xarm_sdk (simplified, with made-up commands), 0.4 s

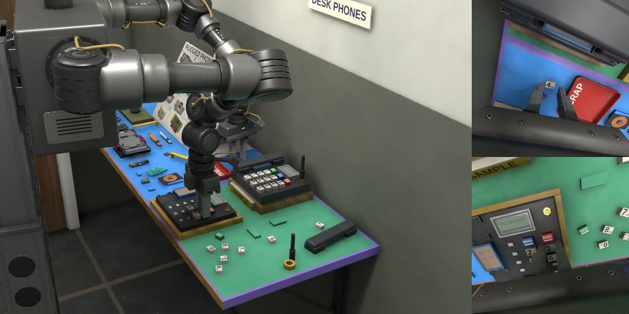R 341 -65 46, 0 0 -100, 19 -98 1, 19. L 519 204 42, 0 0 -100, -94 -34 0, 28. Base. Camera 27 -1367 881, 26 85 -45, 95 -30 0
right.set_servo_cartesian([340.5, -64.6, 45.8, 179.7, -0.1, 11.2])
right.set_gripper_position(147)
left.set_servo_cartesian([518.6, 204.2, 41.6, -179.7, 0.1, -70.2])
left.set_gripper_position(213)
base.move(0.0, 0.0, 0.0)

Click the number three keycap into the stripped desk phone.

right.set_servo_cartesian([340.7, -64.5, 45.7, 179.7, -0.1, 11.2])
right.set_gripper_position(263)
left.set_servo_cartesian([518.5, 204.2, 41.5, -179.7, 0.1, -70.2])
